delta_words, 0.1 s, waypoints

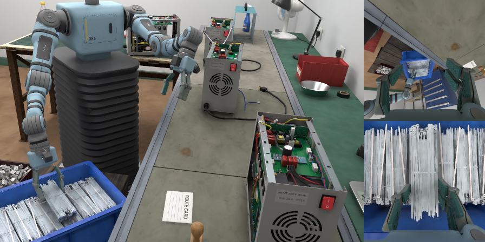R -407 771 976, 24 93 -29, -80 1 -61, 60. L -9 494 1227, -28 86 -43, 64 -17 -75, 95. Camera 908, 2 44 90, 100 -5 0

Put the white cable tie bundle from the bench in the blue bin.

R down 4 near 1 tipaway 0 close 9 L left 2 down 2 near 2 tipaway 0
